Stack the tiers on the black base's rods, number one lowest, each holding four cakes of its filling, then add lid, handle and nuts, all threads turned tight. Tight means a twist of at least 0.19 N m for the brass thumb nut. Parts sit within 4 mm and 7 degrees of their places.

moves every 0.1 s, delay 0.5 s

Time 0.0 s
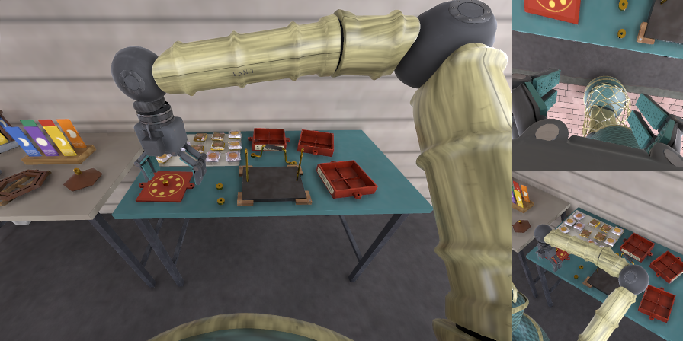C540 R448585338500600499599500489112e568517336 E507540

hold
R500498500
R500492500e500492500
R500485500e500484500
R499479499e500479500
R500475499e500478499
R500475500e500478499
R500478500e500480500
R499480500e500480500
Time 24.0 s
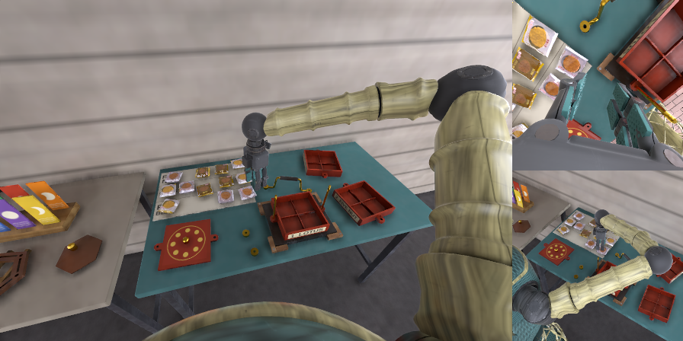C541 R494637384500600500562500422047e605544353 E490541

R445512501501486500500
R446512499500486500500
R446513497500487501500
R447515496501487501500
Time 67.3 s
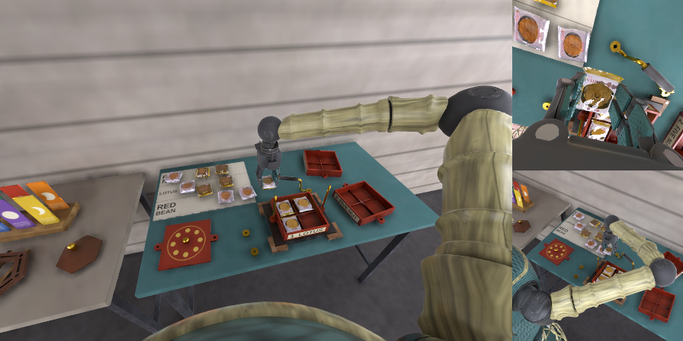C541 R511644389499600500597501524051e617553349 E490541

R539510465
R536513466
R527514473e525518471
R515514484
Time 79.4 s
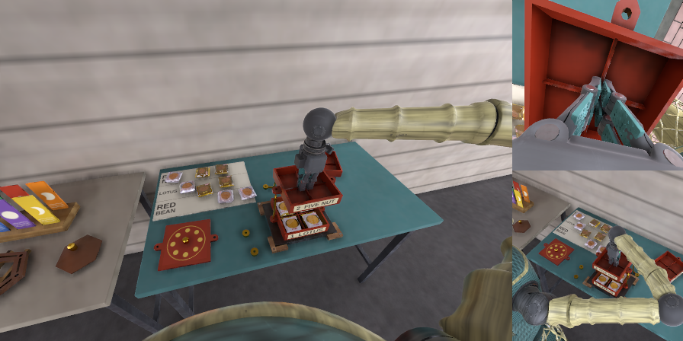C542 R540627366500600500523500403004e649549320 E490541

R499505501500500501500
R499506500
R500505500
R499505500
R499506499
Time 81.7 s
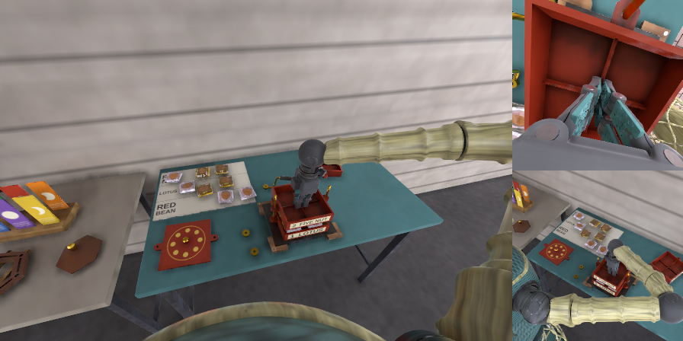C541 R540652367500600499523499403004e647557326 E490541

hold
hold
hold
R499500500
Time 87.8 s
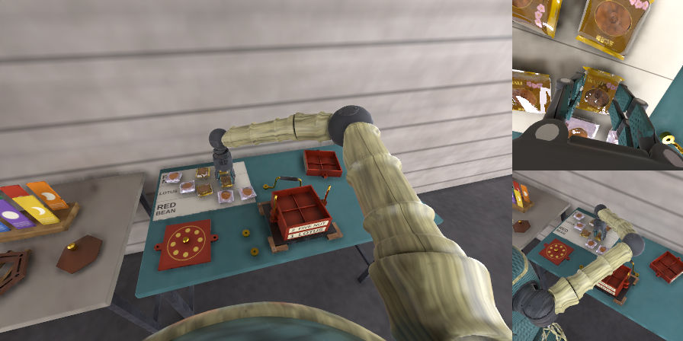C541 R459670418500600500597500525053e563572370 E490541

hold
R500500499
R500494499
R501485499
R506472496
R513462492
R523462485
R533468479
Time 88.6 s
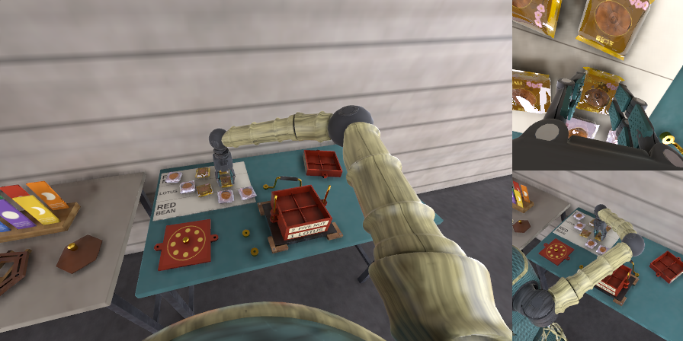C541 R459670418500600500597500525051e563572370 E490541

R539474475499501500500
R542478474e549487485
R543482473
R543484472
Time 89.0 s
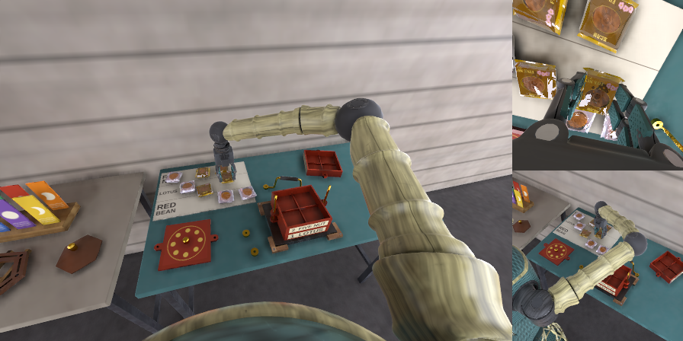C541 R462660416500600500597500525051e568566369 E490541

R544486472
R544488472
R545491472
R545492472
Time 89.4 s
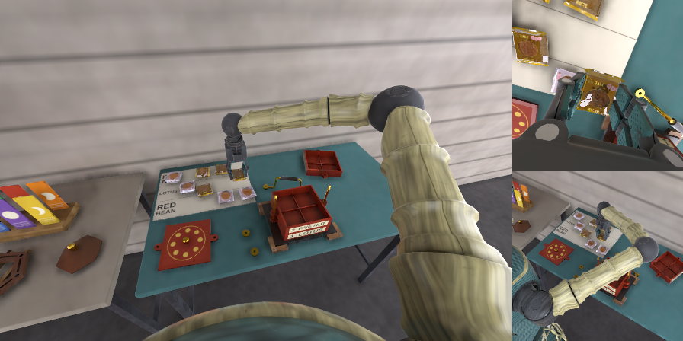C541 R478647406500600500597500524051e587557364 E490541

R545495471
R545498471e545506470
R543503473
R537508476500501500500
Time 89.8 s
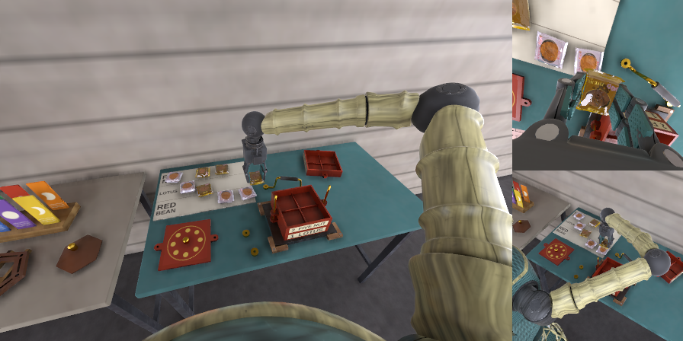C541 R498641394500600500597500524051e608553354 E490541

R523513485
R509514494499500499500
R502509498
hold
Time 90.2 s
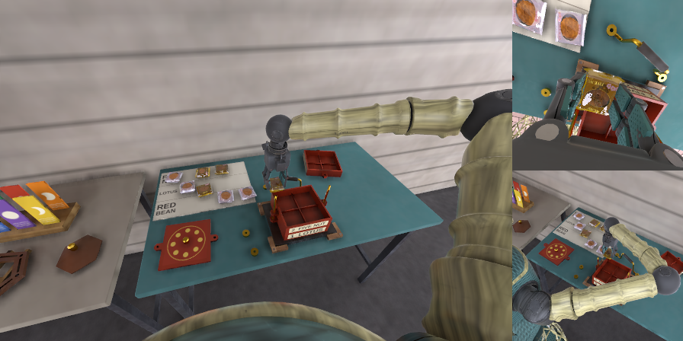C541 R518639382500600500597500524051e628553342 E490541

hold
hold
R499500501
hold
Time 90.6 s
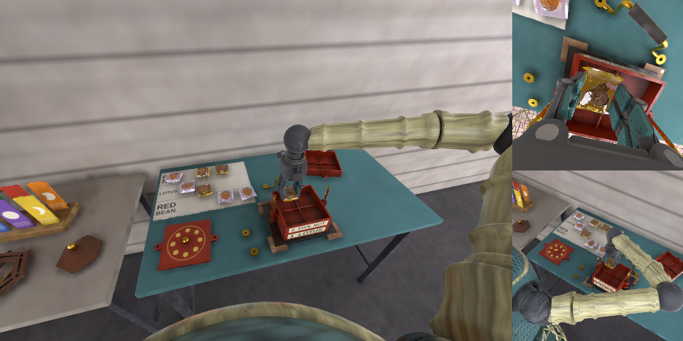C541 R528643375499600500597500523051e638557334 E490541

hold
R499504499
R498509500500501500500
R499515500
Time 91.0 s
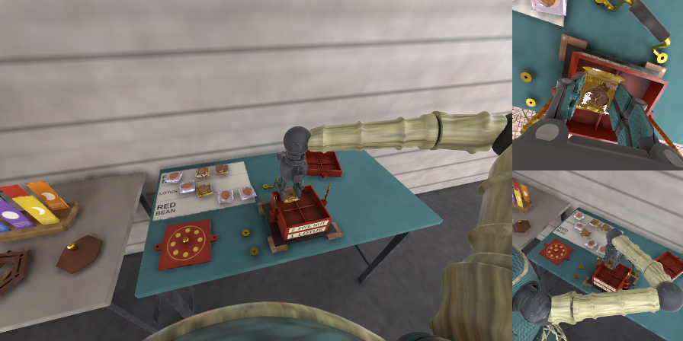C541 R529644375500600500597500523051e639557334 E490541

R499520500
R499520499
R500515500500500500510
R500507500
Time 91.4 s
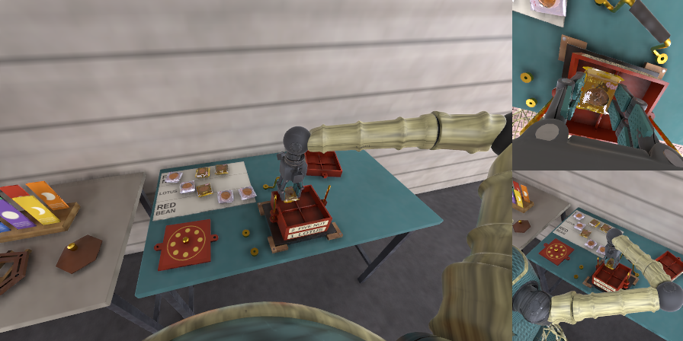C541 R529645375500600500597500523051e638557335 E490541

hold
hold
hold
R500498500499500506500
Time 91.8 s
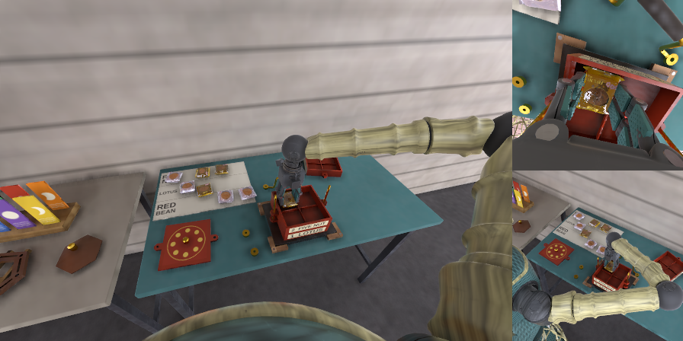C541 R528653375500600500597500522051e637560336 E490541

R501495500497500514505e524516480
R502492499496500518500
R502491499496500518500
R496494499497500512500
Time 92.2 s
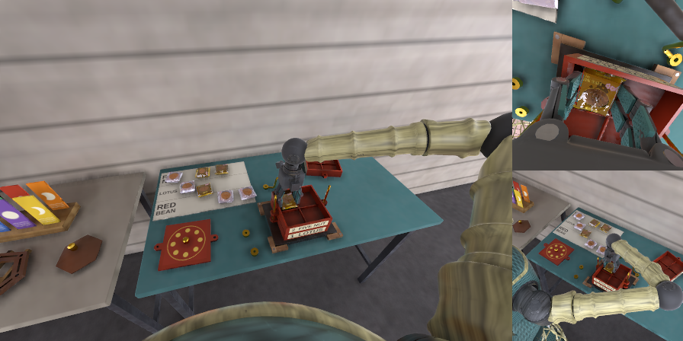C541 R528655375500600500597500522061e637561337 E490541

R491498499
R492500499
hold
hold
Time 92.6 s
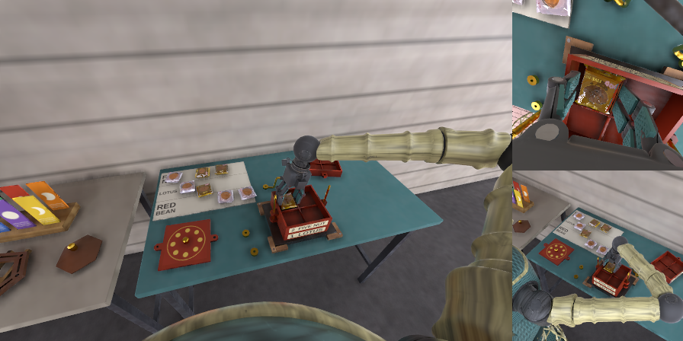C541 R528652375480598495595520522066e645565330 E490541

hold
hold
hold
hold
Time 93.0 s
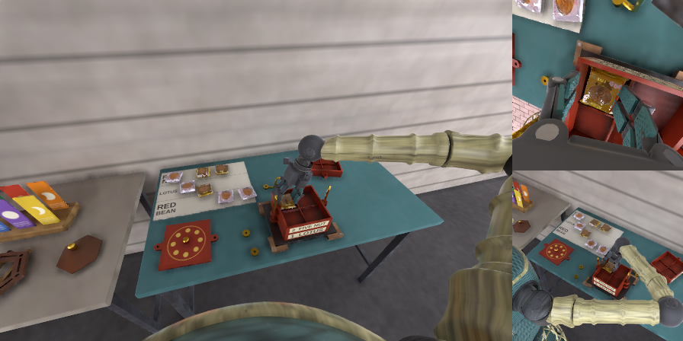C541 R527652374473596493594527521066e648568327 E490541

R499500500
hold
hold
hold
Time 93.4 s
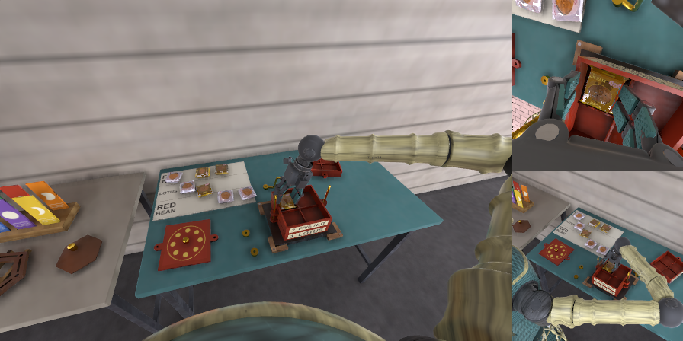C541 R527652375473596493594528521066e648568327 E490541

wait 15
R499498500
R499492500
R498485500
R493476504501502496500
R486471508501504492500
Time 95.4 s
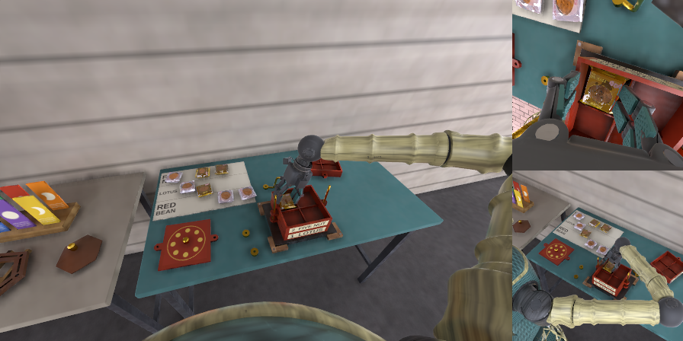C541 R526652375473596493594528521066e648568327 E490541

R477476514501508489500
R471485517500513489500
R469492519501515489500
R469495520501515489500e452482532
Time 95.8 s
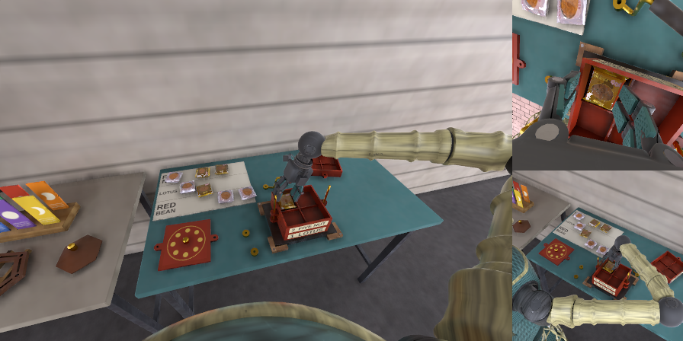C541 R526647375474596494594527521066e647566327 E490541

R467496520501516491500e453487529
R465498521501517494506
R463499523501518497500
R461501523501518500500
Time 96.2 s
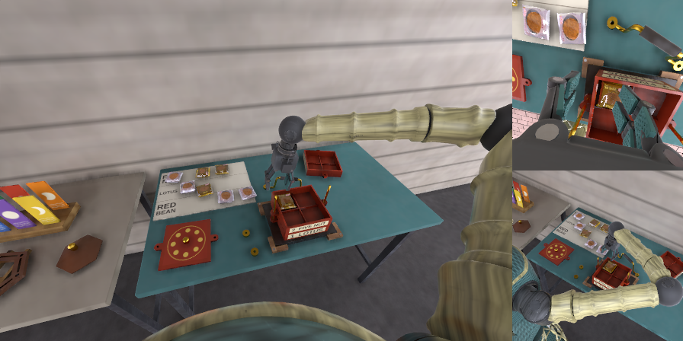C541 R516638381488599497599512507066e635556337 E490541

R461502524501518501500
R461503524501518500506
R460505524501519500500
R460506523501519501500
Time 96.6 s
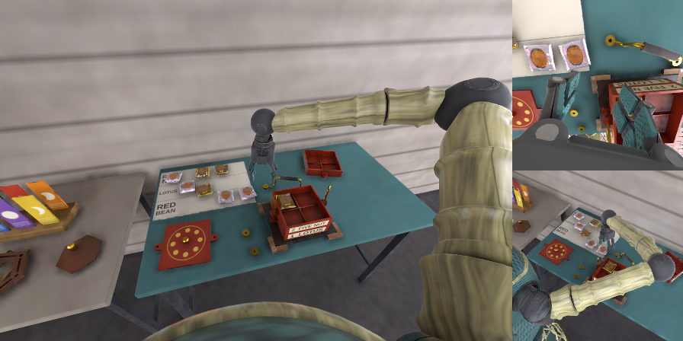C541 R501637390500600499598500482071e614549350 E490541

R461506524501518501500
R462507524501518501500
R462509524501519501500
R462509523501519500500
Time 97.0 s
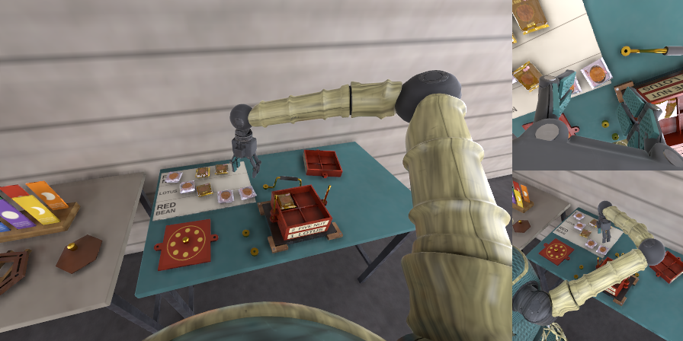C541 R484638401501600500589499455078e595548359 E490541

R462510523501518500500
R462512523501518501500
R462513524501519501500
R463515523501519500500
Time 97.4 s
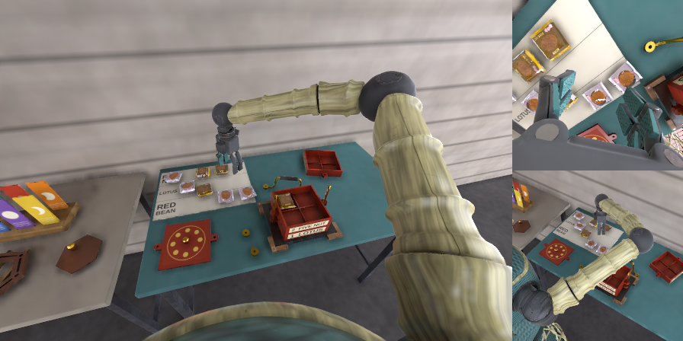C541 R466641411500600500573500431078e575550365 E490541

R464517523501518500500
R465520522501518501500
R469524520501517501500
R474527517501513500500
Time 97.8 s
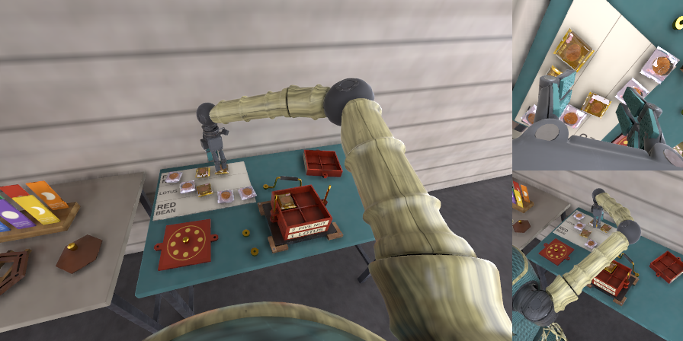C541 R449646421500600499550499414078e555554368 E490541

R484525511501507500500
R494519505
R500510502
R501502501501500501500
